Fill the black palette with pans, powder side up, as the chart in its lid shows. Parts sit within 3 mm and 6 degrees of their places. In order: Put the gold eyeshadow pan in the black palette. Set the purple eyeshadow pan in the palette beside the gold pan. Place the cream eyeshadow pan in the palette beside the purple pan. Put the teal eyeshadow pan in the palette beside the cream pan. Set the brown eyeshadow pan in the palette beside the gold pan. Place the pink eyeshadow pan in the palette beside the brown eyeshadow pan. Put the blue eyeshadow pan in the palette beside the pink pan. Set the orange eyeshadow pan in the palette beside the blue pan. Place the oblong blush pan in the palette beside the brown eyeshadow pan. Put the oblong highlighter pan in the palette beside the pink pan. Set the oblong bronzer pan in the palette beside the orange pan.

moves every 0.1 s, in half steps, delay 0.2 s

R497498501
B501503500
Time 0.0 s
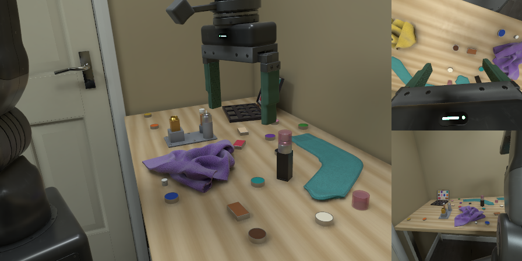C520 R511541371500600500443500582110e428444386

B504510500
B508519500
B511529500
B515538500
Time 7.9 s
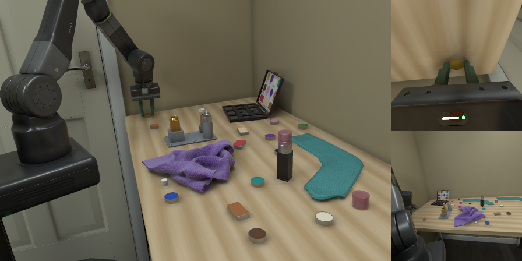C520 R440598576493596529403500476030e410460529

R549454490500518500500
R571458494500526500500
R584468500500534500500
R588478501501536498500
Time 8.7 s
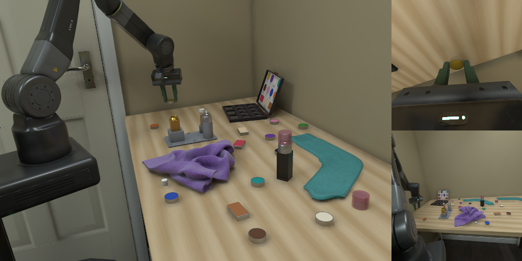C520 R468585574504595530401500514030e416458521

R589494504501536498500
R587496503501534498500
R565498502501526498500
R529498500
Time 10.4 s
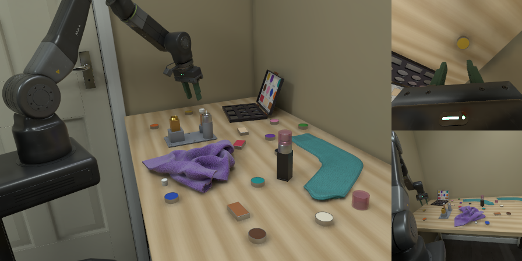C520 R489585574517597518428500570042e424464525

R477510493497534505500
R478514496497532505500
R485520500497524505500
R493524501498514504500
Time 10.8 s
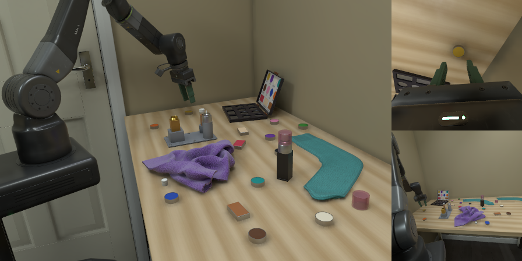C520 R483588572517598510449500586042e421464527

R497516501
hold
R499498497
hold
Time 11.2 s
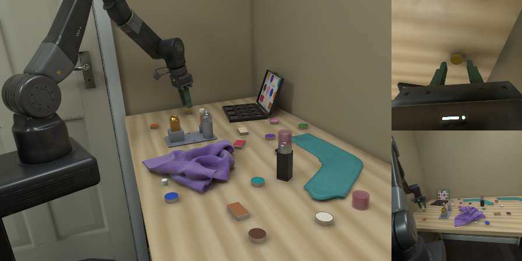C520 R482592573516599507460500592042e422466530

R501500498
R503514499
R506530501
R506530501
R504522500
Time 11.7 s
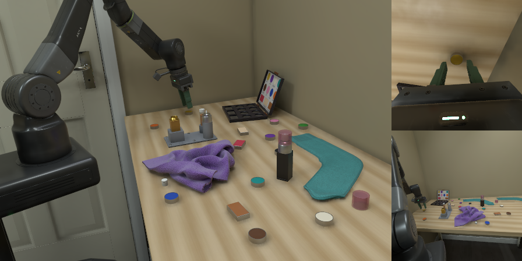C520 R482594573516599507460500592042e424469532

R501512498
hold
hold
R498498499
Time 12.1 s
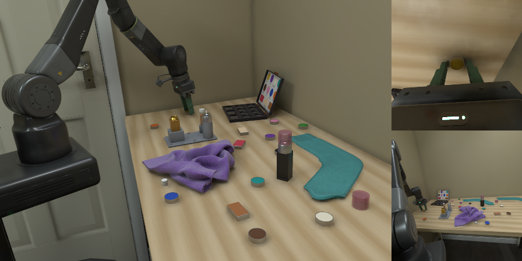C520 R483599573516599507460500592042e425471533

hold
hold
R499498497500500500486
hold
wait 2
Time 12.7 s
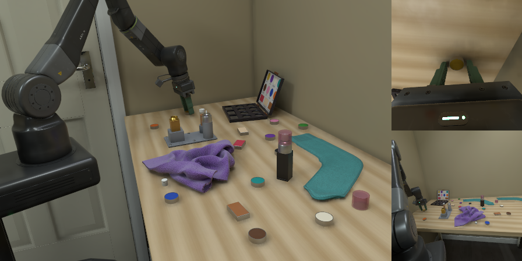C520 R483599573516599507460500592031e425471533

R501494498
R499480497500500500496
R506464496500502500500
R524454496501504498500
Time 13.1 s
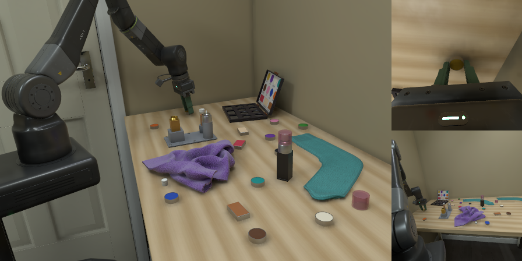C520 R483598573516599507460500592030e425470533

R548456496500508500500
R577464501500512500500
R598474504501514498500
R606484505501516498500
